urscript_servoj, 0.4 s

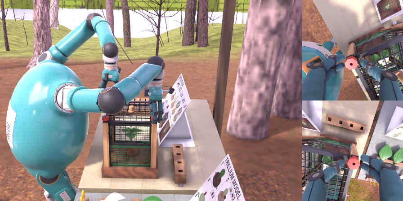R joints 90 108 -59 120 -65 98 -43, 331 -388 303, 0 0 -100, -19 -98 0, 39, tips 0 -29 146, 12 27 147, -12 27 146. L joints 143 27 -86 105 -50 72 45, 243 -110 302, -1 0 -100, 56 -83 -1, 38, tips 0 28 146, 12 -27 147, -12 -27 146. Torso joints 470. Base. Camera -314 -1575 974, 43 81 -40, 89 -46 2
servoj([1.5665, 1.8929, -1.0227, 2.0910, -1.1426, 1.7062, -0.7450]) # right
rq_move(177) # right
set_thumb([0.000, -0.029, 0.146]) # right
set_index([0.012, 0.027, 0.147]) # right
set_middle([-0.012, 0.027, 0.146]) # right
servoj([2.4892, 0.4636, -1.5029, 1.8331, -0.8720, 1.2644, 0.7772]) # left
rq_move(178) # left
set_thumb([0.000, 0.028, 0.146]) # left
set_index([0.012, -0.027, 0.147]) # left
set_middle([-0.012, -0.027, 0.146]) # left
set_torso([0.470])
set_base([0.000, 0.000, 0.0000])

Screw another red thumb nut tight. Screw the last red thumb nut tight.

servoj([1.5170, 1.8978, -0.9744, 2.0922, -1.1389, 1.7062, -1.7134]) # right
rq_move(176) # right
set_index([0.012, 0.028, 0.147]) # right
set_middle([-0.012, 0.028, 0.146]) # right
servoj([2.6516, 0.4688, -1.6809, 1.8421, -0.7067, 1.1279, 1.5985]) # left
set_base([0.000, 0.000, -0.0001])
